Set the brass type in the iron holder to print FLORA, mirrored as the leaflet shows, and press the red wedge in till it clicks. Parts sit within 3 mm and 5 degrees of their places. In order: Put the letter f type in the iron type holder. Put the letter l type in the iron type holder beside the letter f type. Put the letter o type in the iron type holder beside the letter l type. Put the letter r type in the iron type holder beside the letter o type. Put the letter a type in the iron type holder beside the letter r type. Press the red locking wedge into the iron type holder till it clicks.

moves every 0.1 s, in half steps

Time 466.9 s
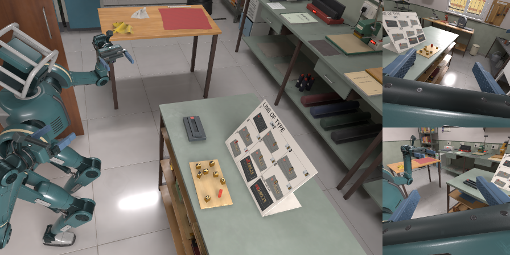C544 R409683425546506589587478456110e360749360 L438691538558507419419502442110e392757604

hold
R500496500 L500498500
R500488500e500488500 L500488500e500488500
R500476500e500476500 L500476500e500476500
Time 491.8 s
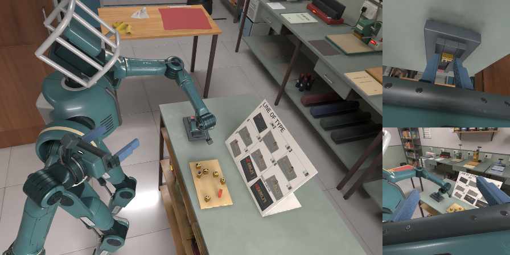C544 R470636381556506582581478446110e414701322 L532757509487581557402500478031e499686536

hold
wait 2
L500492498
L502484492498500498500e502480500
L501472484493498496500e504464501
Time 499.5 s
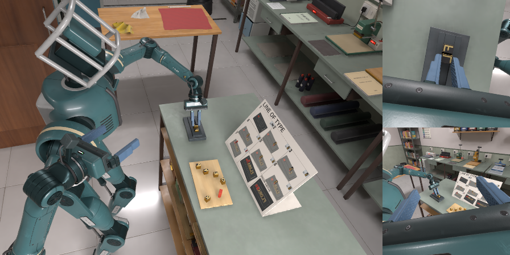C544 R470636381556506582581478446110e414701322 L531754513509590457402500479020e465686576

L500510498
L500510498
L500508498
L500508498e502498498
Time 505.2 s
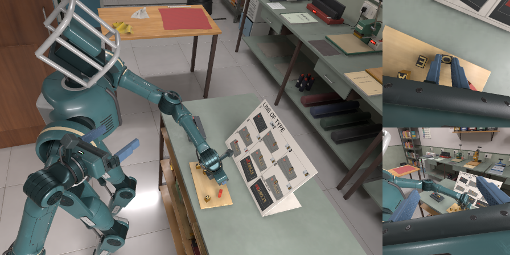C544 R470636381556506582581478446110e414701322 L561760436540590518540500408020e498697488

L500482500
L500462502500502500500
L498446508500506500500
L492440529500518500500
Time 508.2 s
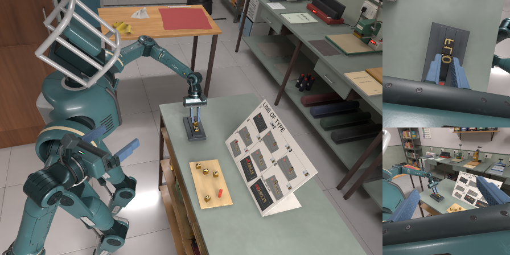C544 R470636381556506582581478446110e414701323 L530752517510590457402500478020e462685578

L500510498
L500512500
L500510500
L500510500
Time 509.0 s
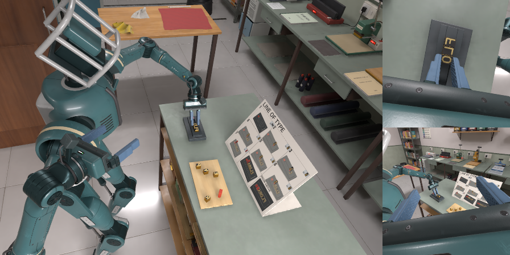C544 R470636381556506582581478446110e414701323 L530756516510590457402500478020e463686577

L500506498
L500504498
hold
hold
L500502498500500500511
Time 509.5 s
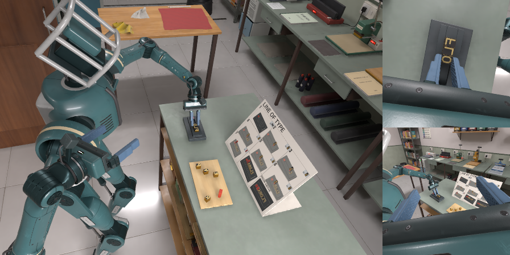C544 R470636381556506582581478446110e414701323 L530757516510590457402500478020e463687577

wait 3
L500500500
hold
hold
L500494500
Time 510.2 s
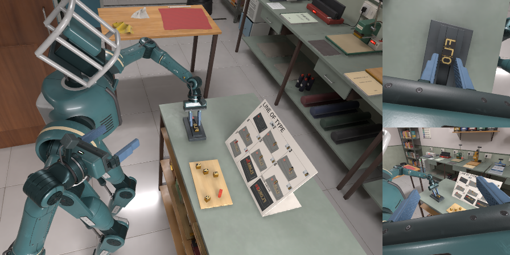C544 R470636381556506582581478446110e414701323 L530757516510590457402500478031e463687577

L500486498
L503470488
L504462470500496500500
L510466437500492500500e530486486
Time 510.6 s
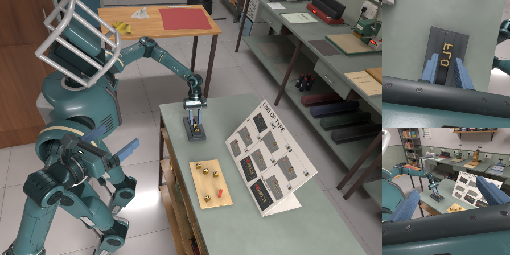C544 R470636381556506582581478446110e414701323 L531752513510590457403500477031e464686577

L513478405500490500500e550498470
L517490385500488500500e563506456
L517498375500484500500e569510446
L518500371500484500500e574510434
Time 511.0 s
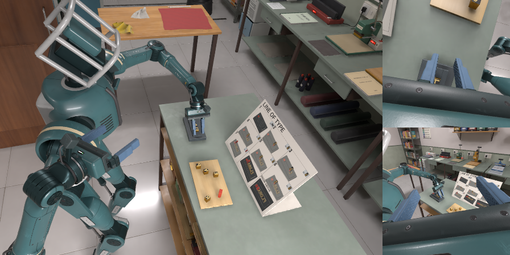C544 R470636381556506582581478446110e414701323 L533749494513590458405500470031e477686568

L517500367498484500500e574510424
L518500371498484500500
L516500370500484500500
L518498373500484498500
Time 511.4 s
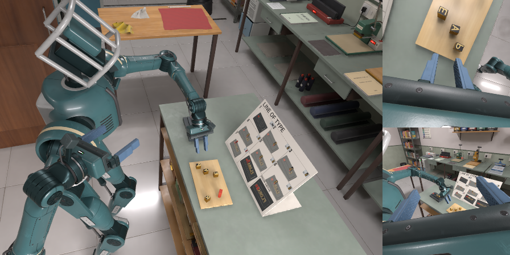C544 R470636381556507582581478446110e414701322 L537749463518590460409500458031e492688550

L517498368500484498500
L516500370498484500500
L518500373498484500500
L517502375500486500500
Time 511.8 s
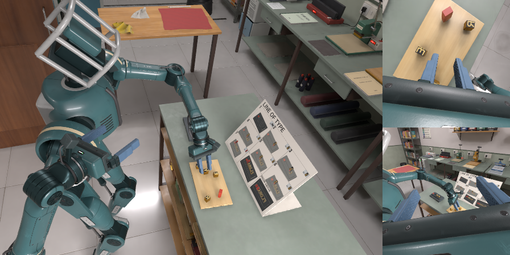C544 R470636381556507582581478446110e414701322 L541749436523590463415500448031e501690526

L516504383500486500500
L512510408500488500500
L508514436498492500500
L507514469498496498500
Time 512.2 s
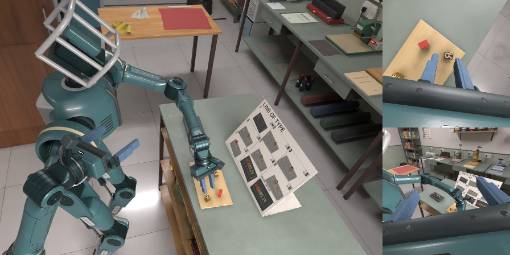C544 R470636381556506582581478446110e414701322 L543751415525590465419500441031e503692505

L504510491
hold
hold
hold
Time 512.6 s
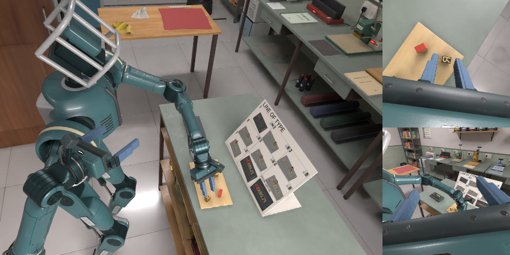C544 R470636381556506582581478446110e414701322 L544752414526590465420500441031e502693503

L498508500
L496518499
L496530499
L496534499
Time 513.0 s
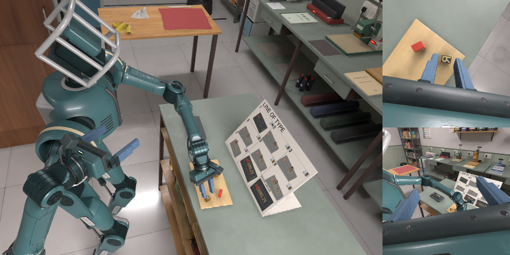C544 R470636381556506582581478446110e414701322 L543756414526590464420500441031e502694503

L498530500
L498522500
hold
L500504500
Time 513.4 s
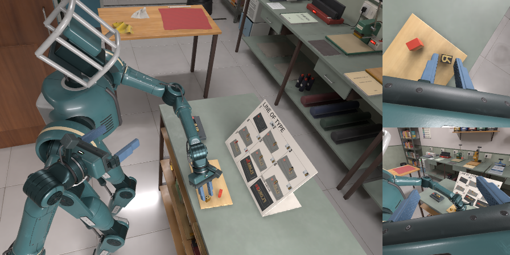C544 R470636381556506582581478446110e414701322 L543760414526590464419500441031e501697502

hold
L500500500500502500469
hold
hold
hold
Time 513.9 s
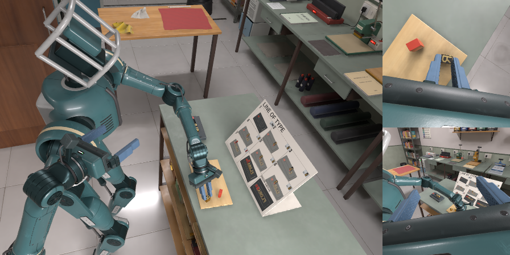C544 R470636381556506582581478446110e414701322 L543760414526590464419500441021e501697502

hold
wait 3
L500494500
L500484502
L499462512e508474518
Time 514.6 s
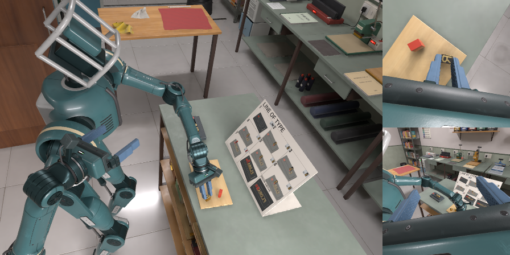C544 R470636381556506582581478446110e414701322 L543758414526590464419500441020e502696503

L496444526500502500500
L493440558500506500500
L489448586500510502500
L487468608500512502500
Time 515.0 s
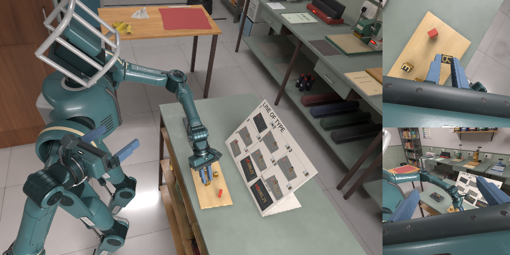C544 R470636381556506582581478446110e414701323 L541747428524590463416500445020e503690516

L485484615502514500500
L484498621502514500500
L486500622500514502500
L486502622500514502500
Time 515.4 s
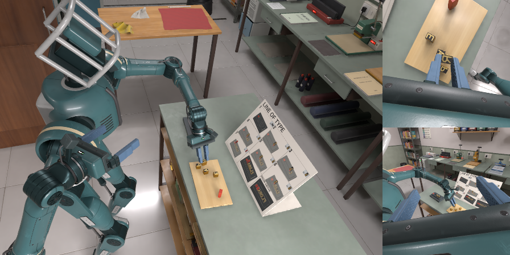C544 R470636381556506583581478446110e414701323 L538745450521590461412500453020e497688540

L484502621502514500500e448488599
L484502621502514500500e440486595
L486500622500514500500e436488586
L484502621500514502500
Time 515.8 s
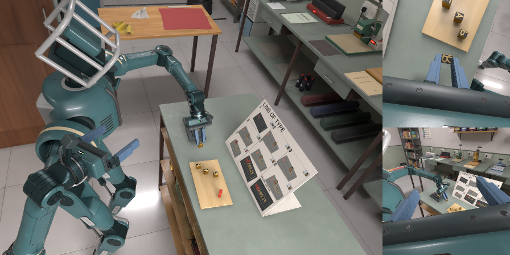C544 R470636381556506582581478446110e414701322 L535746475517590459408500462020e485686560

L484502619500514500500
L484502621502512500500
L484500621502512500500
L484504617500514500500
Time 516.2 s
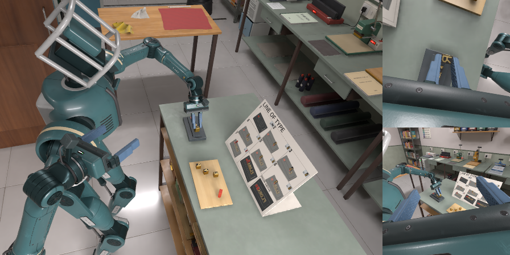C544 R470636381556506582581478446110e414701322 L531746504513590458404500472020e470684574

L487508608500512500500
L489516588502510502500
L493520560502508500500
L495518532500504500500
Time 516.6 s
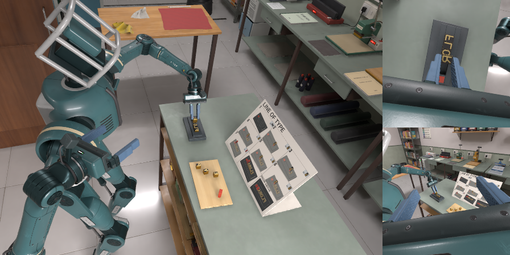C544 R470636381556506582581478446110e414701322 L529749520510590457402500478020e460684579

L497514512
hold
hold
hold
L500502500
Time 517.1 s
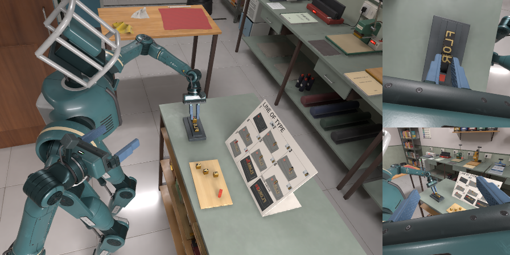C544 R470636381556506582581478446110e414701322 L529750521509590457402500478020e460684579

L500506500
L500510498500502500500
L500510498
L500510498
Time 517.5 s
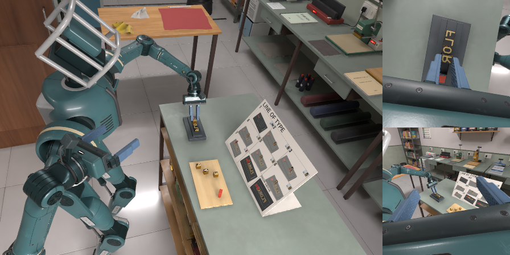C544 R470636381556506582581478446110e414701322 L529752520509590457402500479020e460685579

L500510500
L500510500
L500510500
L500510498
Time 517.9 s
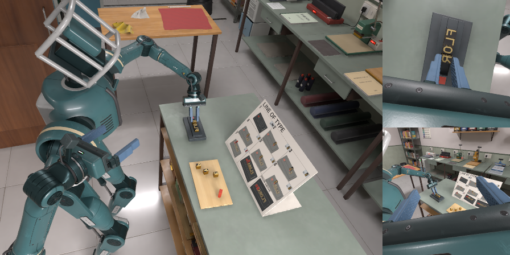C544 R470636381556506582581478446110e414701322 L529755520509590457402500479020e460685579

L500510498
L500510498
L500508498
L500506498
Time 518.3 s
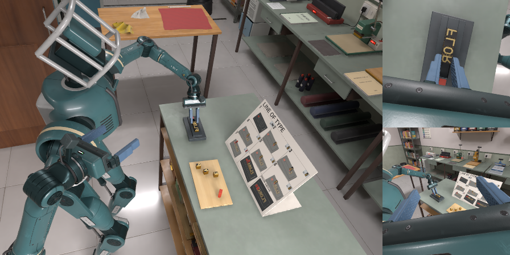C544 R470636381556506582581478446110e414701322 L529756520509590457402500479020e461686578

L500504498
hold
L500502498
hold
hold
L500500500
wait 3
L500500500500500500511
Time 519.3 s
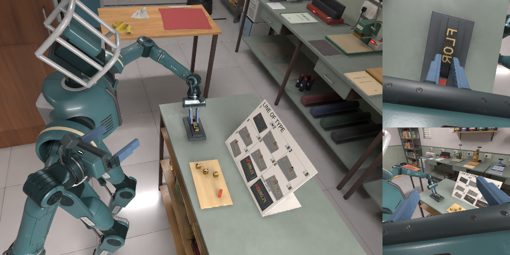C544 R470636381556506582581478446110e414701322 L529757520509590457402500479020e461686578

hold
hold
hold
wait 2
L500494498
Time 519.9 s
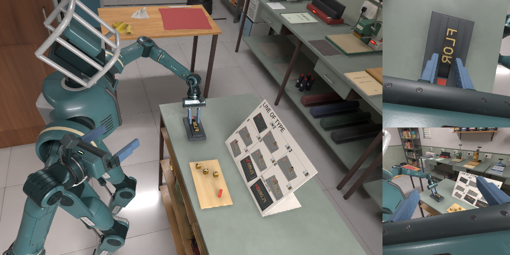C544 R470636381556506582581478446110e414701322 L529757520509590457402500479031e461686578

L501486496
L503472486500498500500
L506462471
L514466437500496500500
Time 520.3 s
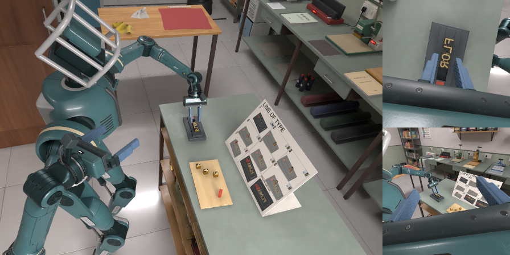C544 R470636381556506582581478446110e414701322 L530750516510590457402500478031e462685578

L518478408500494500500
L523490384500494500500
L527496377500494500500
L526500371500492500500e578508435
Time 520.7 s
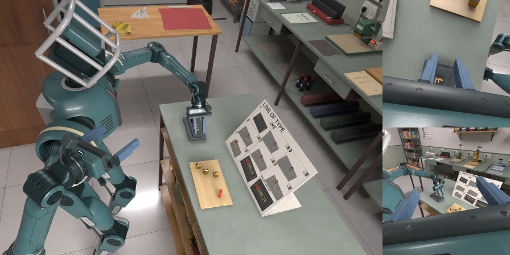C544 R470636381556506582581478446110e414701322 L535749492511590458404500474031e475687569

L526502373500492500500
L526500373500492498500
L526500375498492500500
L525500377498492500500
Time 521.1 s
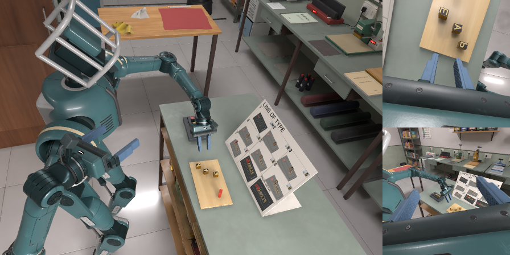C544 R470636381556507582581478446110e414701322 L541749465513590458405499468031e490689552

L523504384500494498500
L518512408500494498500
L512516437
L507516469
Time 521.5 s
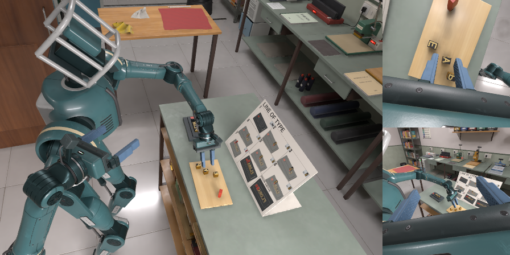C544 R470636381556507582581478446110e414701322 L544751447515590459406500465031e498692535

L503510488
L502506500
hold
hold
hold
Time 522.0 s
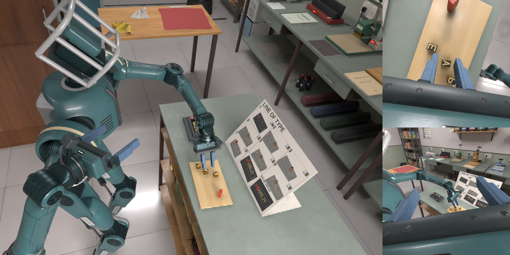C544 R470636381556506582581478446110e414701322 L544752447516590459406500465031e499693534

L498508500
L496518499
L494528499
L496534499
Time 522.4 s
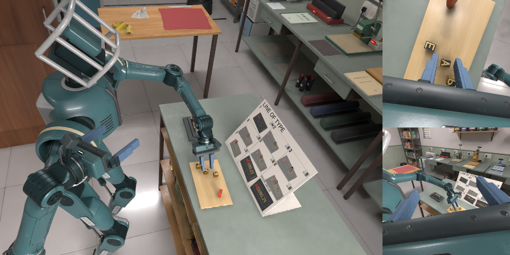C544 R470636381556506582581478446110e414701322 L543757447515590459406500465031e498694534

L498530500
L500522500
L500510500
hold
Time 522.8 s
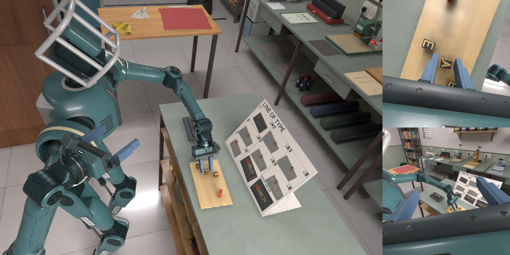C544 R470636381556506582581478446110e414701322 L543761447516590459406500465031e498697533

hold
L500500500500500500469
hold
hold
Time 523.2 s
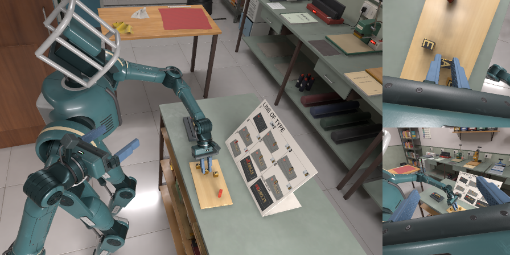C544 R470636381556506582581478446110e414701322 L543761447516590459406500465021e498697533

hold
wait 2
L500494500
L500484500e503484503
L500460500
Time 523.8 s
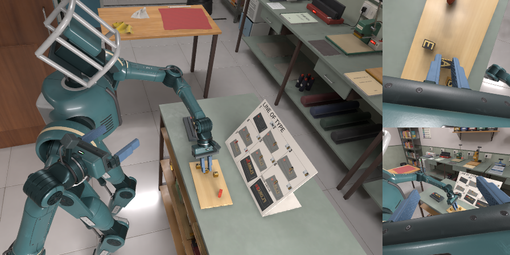C544 R470636381556506582581478446110e414701322 L543758447516590459406500465020e498695533

L499444506500494500500
L496440520500478500500
L494446536500462500500
L490466553500442500500
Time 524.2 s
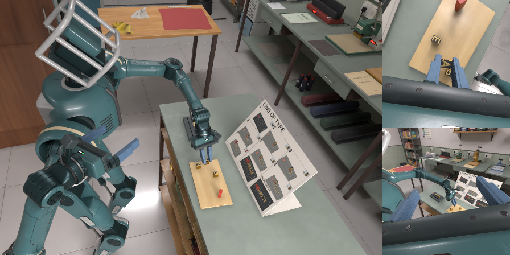C544 R470636381556506582581478446110e414701322 L542747452524590463415500447020e498689539

L487486567500428502500
L486498575498420500500
L486500575500416500500
L486500575500416500500
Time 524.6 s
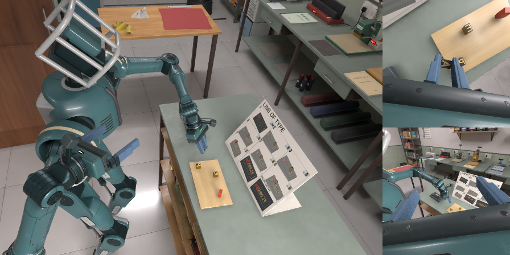C544 R470636381556506582581478446110e414701322 L539746467540590482458500409020e493688548

L486500575500418500500
L485502577500416502500e491504514
L486500575500416502500e494504509
L485500577500416500500e495506505
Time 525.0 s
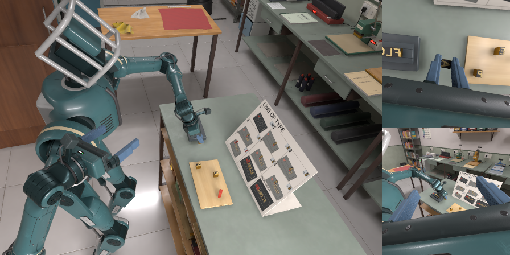C544 R470636381556506582581478446110e414701322 L536746483543590507517500402020e491690551

L484500574500418500500e495508505
L484500574500418500500e495508505
L484502574500416500500e495508505
L486502575500416500500
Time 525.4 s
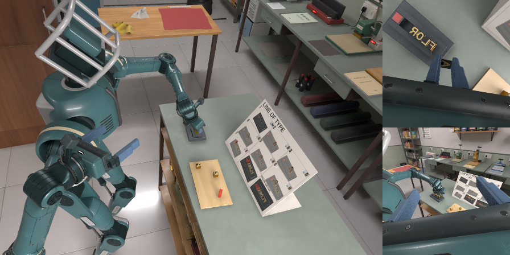C544 R470636381556506582581478446110e414701322 L533746499532590531570499429020e490691552

L485500577500418502500
L484500574500418502500e493488515
L484500574500418500500e492484517
L486502575500418500500e490486518
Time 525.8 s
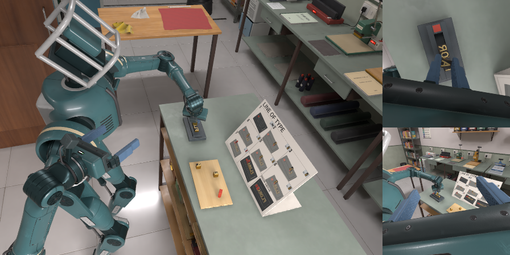C544 R470636381556506582581478446110e414701322 L530746515509590543598500481020e488690556

L487508567500426500500e487486520
L490514555500440500500
L492522537500458500500
L496520520500478500500
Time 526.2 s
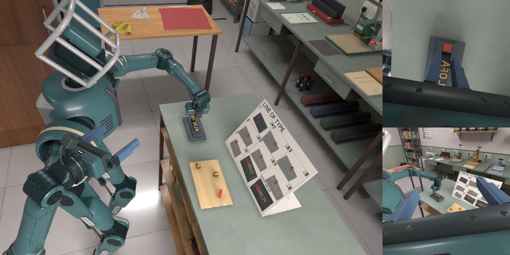C544 R470636381556506582581478446110e414701322 L528750525491590543598500520020e485690559

L498512508500492500500
hold
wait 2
L502502500
L502506500
